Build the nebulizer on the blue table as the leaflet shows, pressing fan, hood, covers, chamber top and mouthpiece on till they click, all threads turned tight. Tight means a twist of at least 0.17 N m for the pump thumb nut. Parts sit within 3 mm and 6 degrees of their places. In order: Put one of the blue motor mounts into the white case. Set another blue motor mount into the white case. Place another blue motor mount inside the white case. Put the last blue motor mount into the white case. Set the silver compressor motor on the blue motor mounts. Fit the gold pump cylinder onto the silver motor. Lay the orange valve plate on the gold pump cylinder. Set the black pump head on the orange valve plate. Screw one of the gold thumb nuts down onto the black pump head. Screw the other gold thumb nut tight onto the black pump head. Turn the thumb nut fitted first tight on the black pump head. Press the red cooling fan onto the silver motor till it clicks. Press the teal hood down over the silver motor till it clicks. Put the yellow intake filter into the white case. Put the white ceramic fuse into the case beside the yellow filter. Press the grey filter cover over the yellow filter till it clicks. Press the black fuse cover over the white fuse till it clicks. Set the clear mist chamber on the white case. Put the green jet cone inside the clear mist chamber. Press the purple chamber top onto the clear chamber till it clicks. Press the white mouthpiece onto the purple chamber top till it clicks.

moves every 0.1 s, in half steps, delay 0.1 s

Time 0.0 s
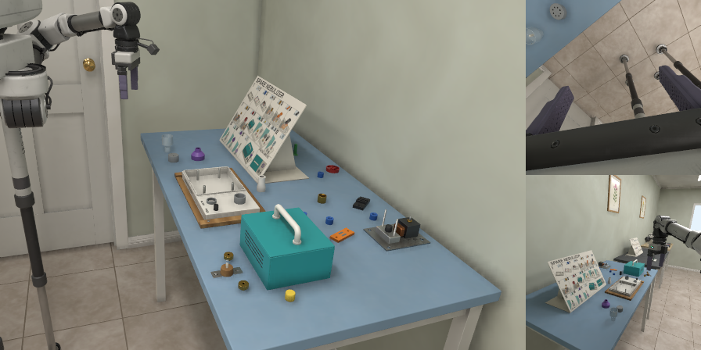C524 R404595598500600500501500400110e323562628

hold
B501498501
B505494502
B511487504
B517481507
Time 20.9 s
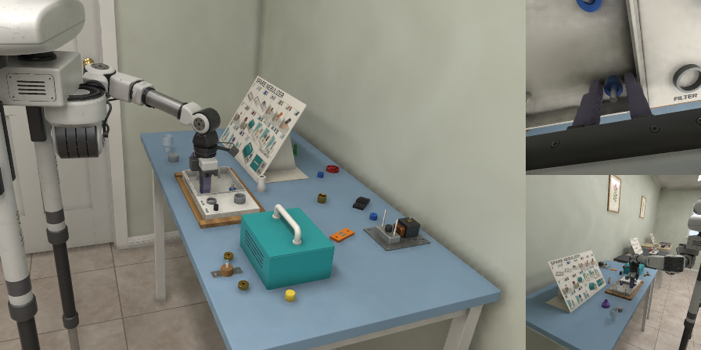C524 R468659561500600500537500407029e384584591

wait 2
R500486500
R500472500
R500450500
R500436500
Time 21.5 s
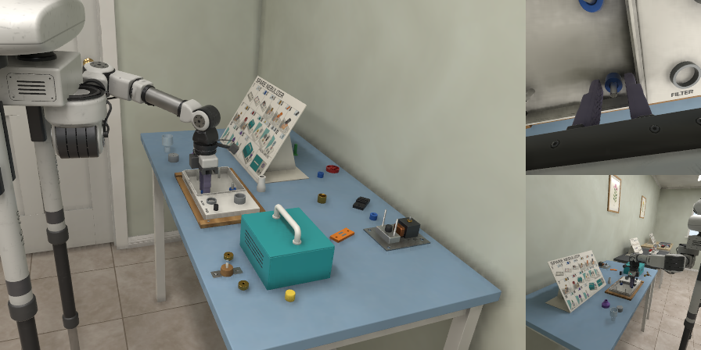C524 R468655561501600500537500407029e384580591

R500426500
R500428500
R500440500
R500456500
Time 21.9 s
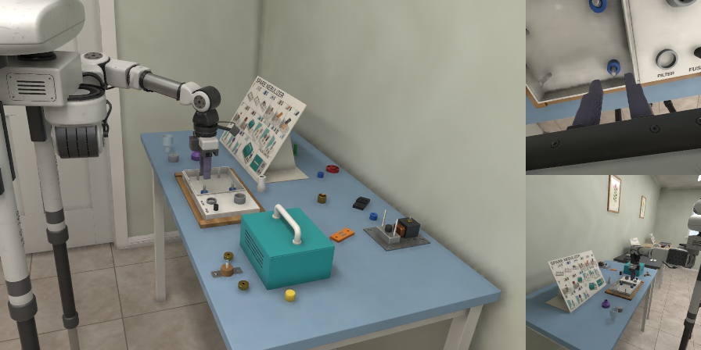C524 R468639561501600500537500407029e382573589

R500476500
hold
hold
hold
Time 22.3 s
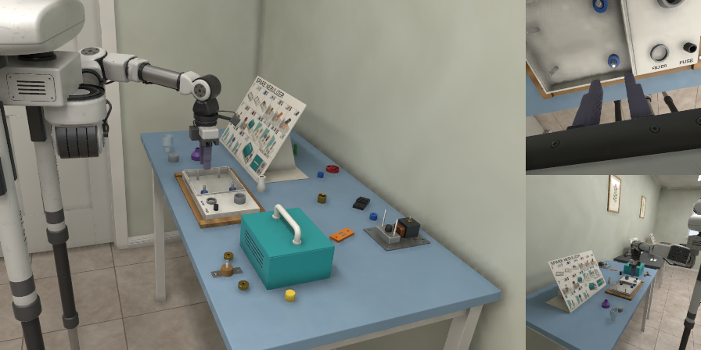C524 R468635561500600500537500407029e382572588

hold
B501499501
B505496508
B514489522
B524482538
B533476552
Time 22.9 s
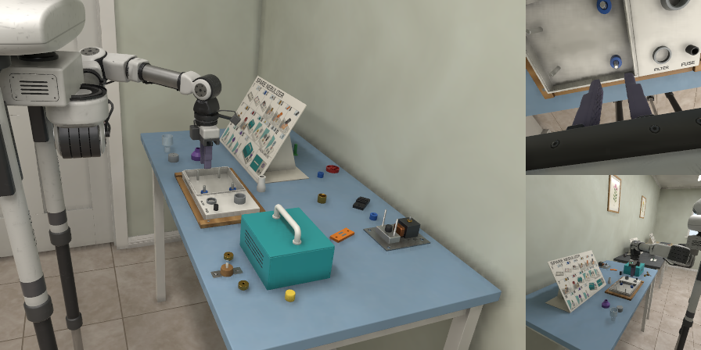C524 R469635564501600500541500409029e382572588

B540472562
B544469568
B545469569
B543470566
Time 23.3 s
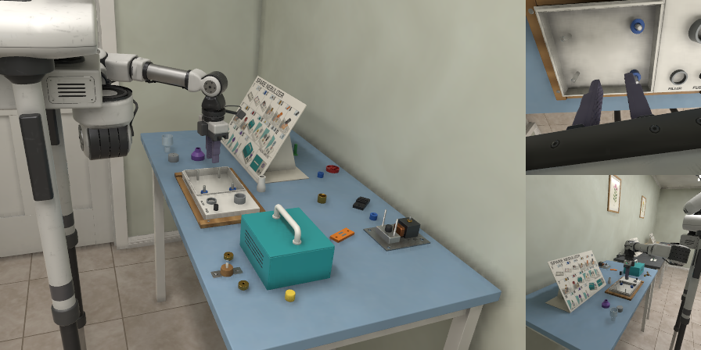C524 R473635577500600500557500418029e383572585

B538473560
B531478550
B522484536
B512491519
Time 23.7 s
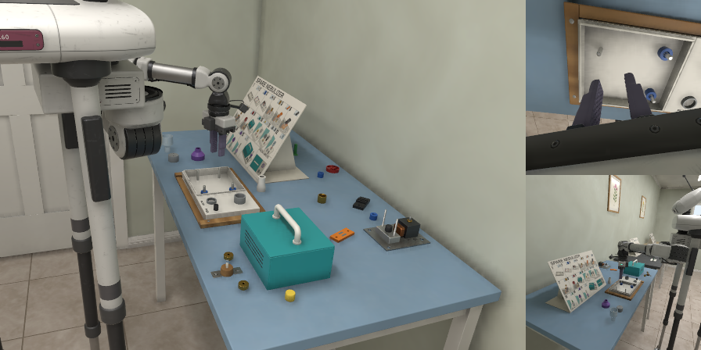C524 R474635590500600500570500428029e384572583

hold
hold
hold
hold
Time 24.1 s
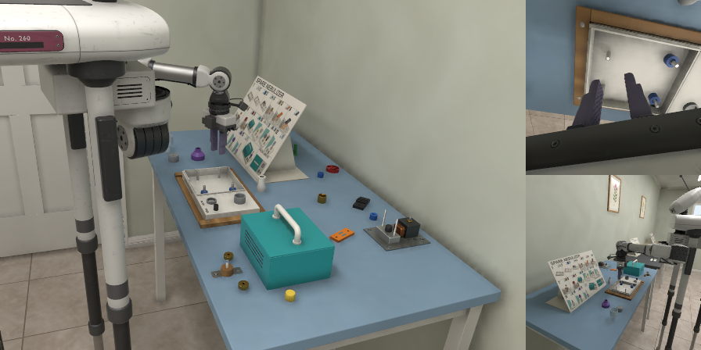C524 R474635592500600500571500430029e384572583

hold
hold
hold
R525504491500498500500
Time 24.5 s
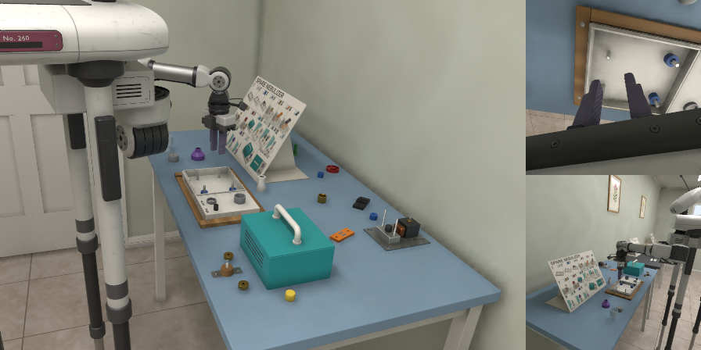C524 R474635592500600500571500430029e385572583

R553508480500496500500
R579512470500494500500
R594512464500494500500
R601514460500494500500
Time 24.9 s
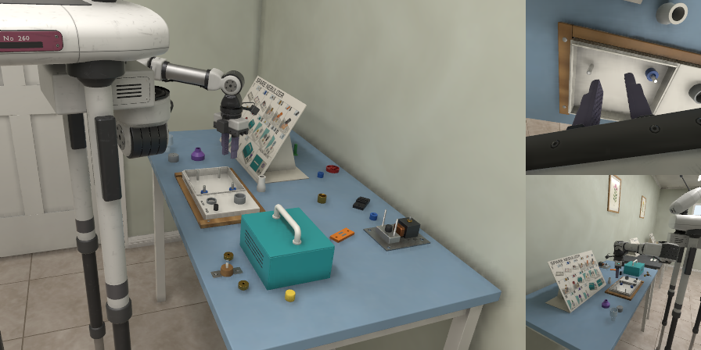C524 R489637586500600500574500432029e400571591

R603514459500494500513
R603514459499492498500
R601514460501492497500
R600514462502494499500
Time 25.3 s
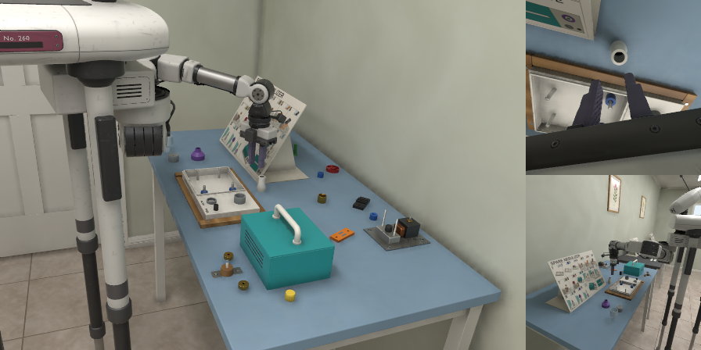C524 R511641578500600500577500437029e424571598

R602514461500494500500
R601514460499492498500
R601514460499492498500
R601514460501494497500
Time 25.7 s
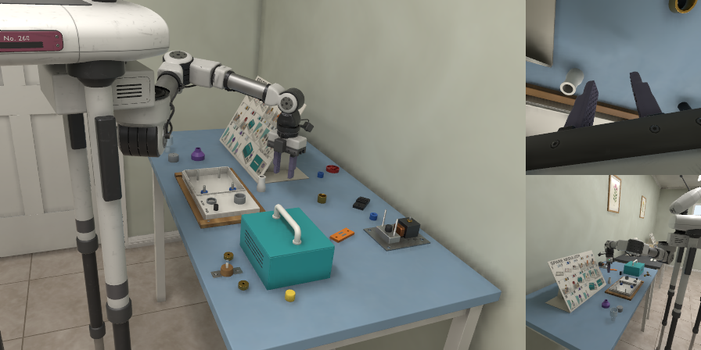C524 R532644570500600500581500441042e448573598

R601514460501494497500
R601514460500494500500
R602512461500492500500
R602514461499492498500
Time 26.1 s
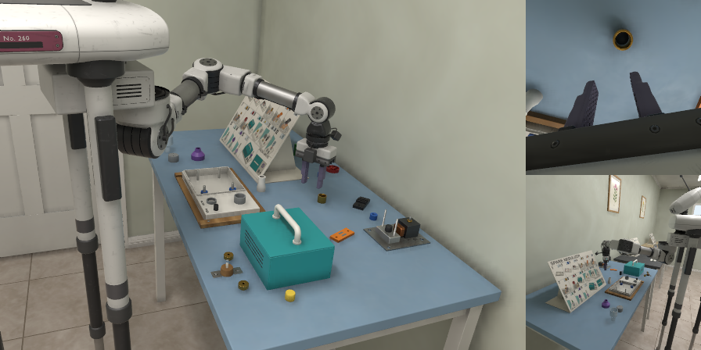C524 R554646561499600500583501445042e471576593

R601514460501494497500
R601514460501494497500
R602514461500494500500
R600514462500492500500
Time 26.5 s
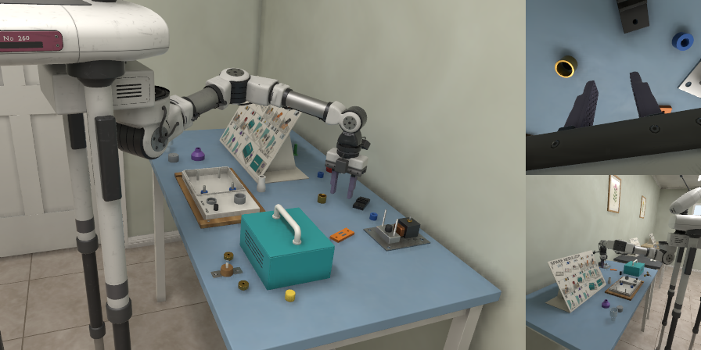C524 R575650553499600500586501449042e491581582

R599512463501494497500
R584510469501496497500
R561510478501496497500
R533506489
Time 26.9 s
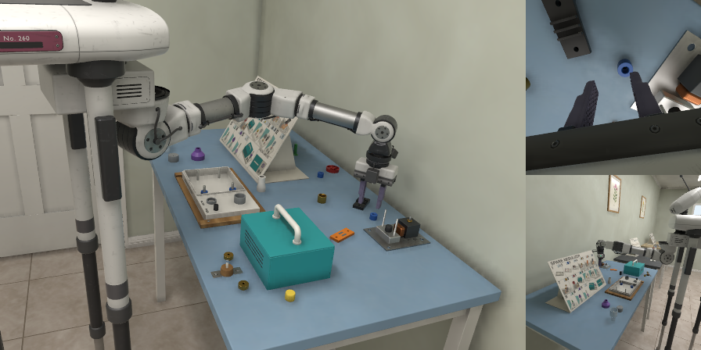C524 R592652546499600500588500453042e506585568

R512502498
R501498502500500500500
hold
hold
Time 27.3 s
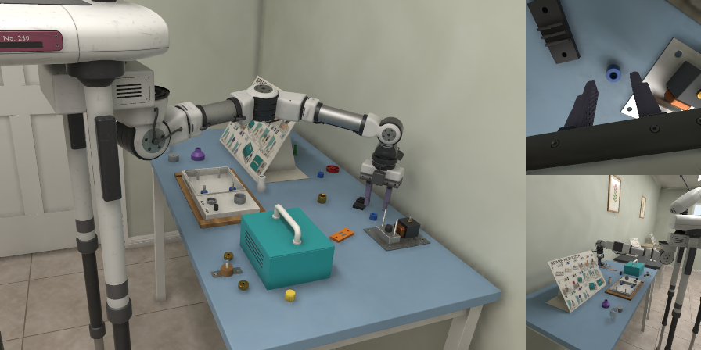C524 R594652546500600500588500453042e507586566

R500520500
R500540500
R499544498
R500532500
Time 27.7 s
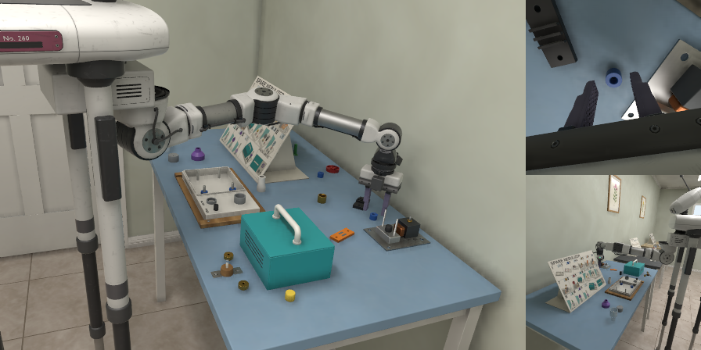C524 R594658546500600500588500453042e507589566

R498518501
hold
hold
R500500500500500500460
R500500500500500500460
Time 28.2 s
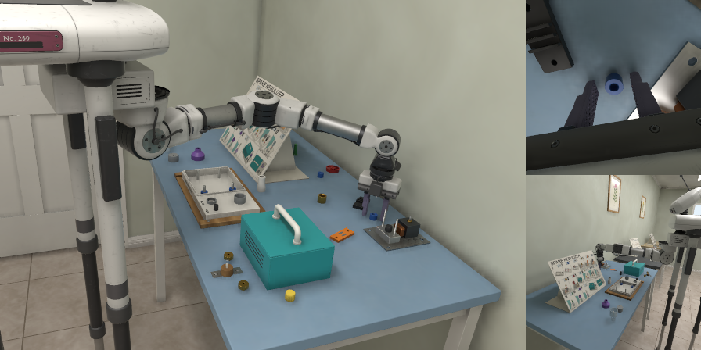C524 R594661546500600500588500453042e507590567

R500500500500500500460
R500500500500500500463
hold
hold
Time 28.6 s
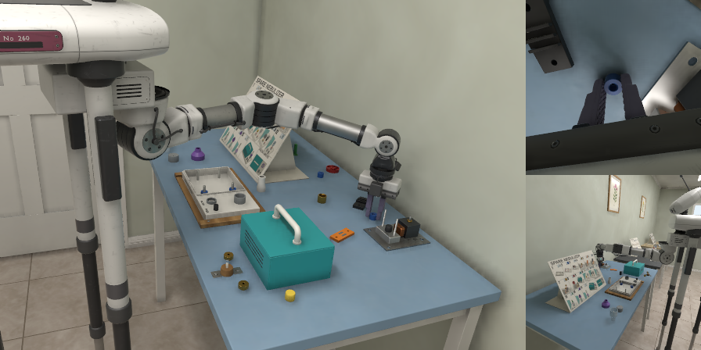C524 R594661546500600500588500453020e507590567

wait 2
R500492500
R497482502
R472468511500502500500
R443458525
R419456536500504500500
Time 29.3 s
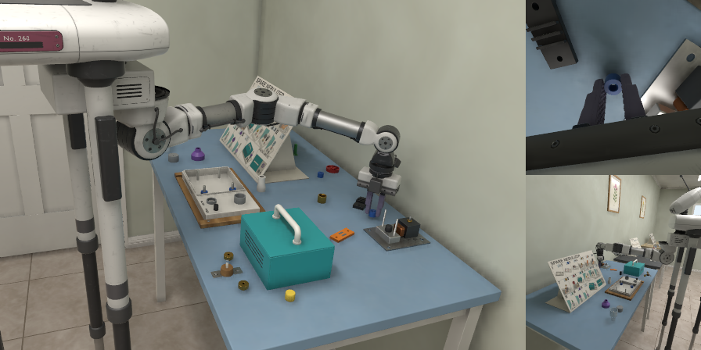C524 R590656547500600500588500452020e502585572

R408460540498504501500
R403464540498504501500
R402466541499504503500
R402466541499504503500
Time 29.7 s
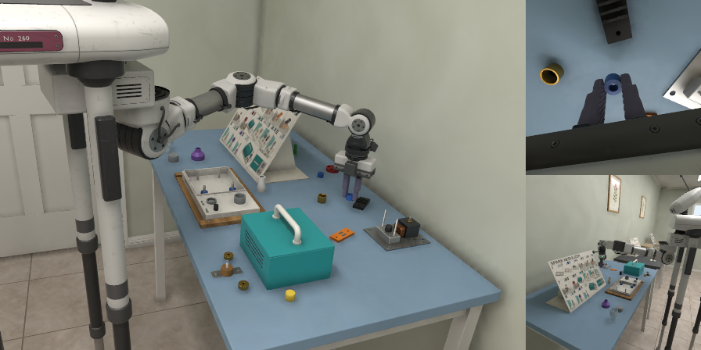C524 R571648555501600500586499450020e484578586

R401470544499504503500
R401474544498504501500
R398478543498504501500
R398482543501504502500
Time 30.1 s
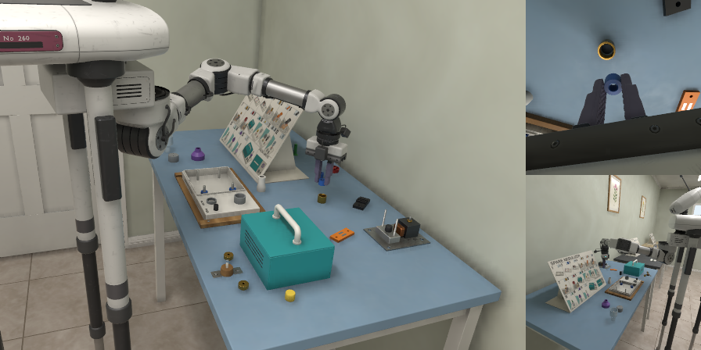C524 R550642564501600500585499447020e463573595

R398488543501504502500
R398494543499504503500e390482516
R397496546498504501500e390488508
R398498543498504501500
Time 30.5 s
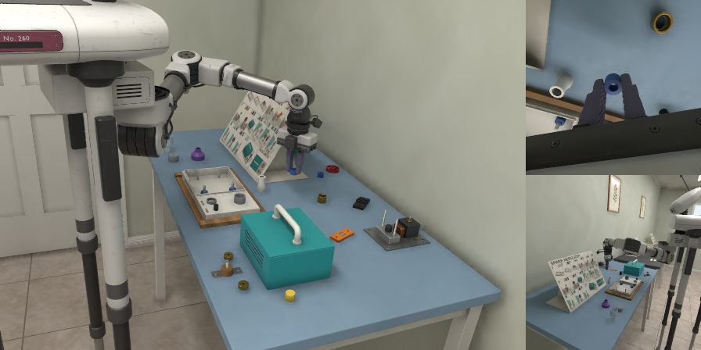C524 R529639573500600500583500445020e440570598

R398502543500504500500
R398506543501504502500
R399508545499504503500
R399512545499504503500
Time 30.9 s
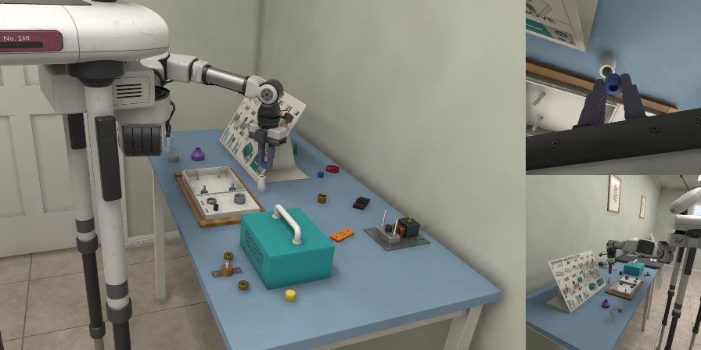C524 R507640582501600500582500442020e416571596

R398516543500506500500
R400522542
R405524539501504502500
R421522535
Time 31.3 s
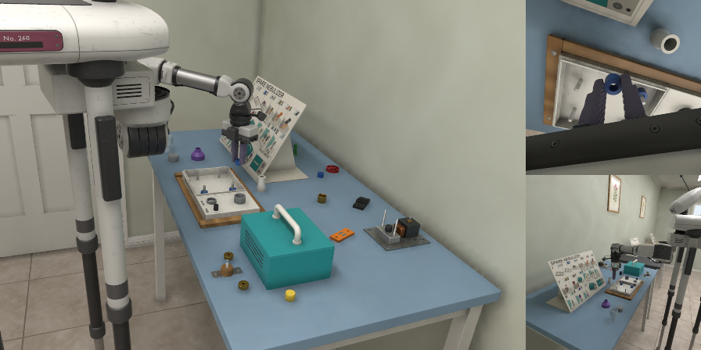C524 R486644591501600500580499440020e394574589

R439518527
R467512514498502501500
hold
hold
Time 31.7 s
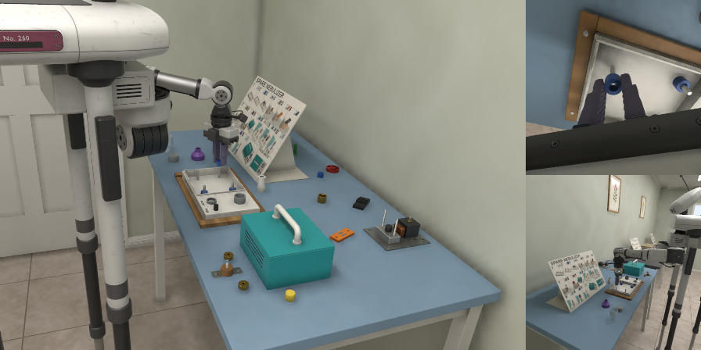C524 R475647595500600499578499438020e387576585

hold
R501502502
R501506502
R500510500
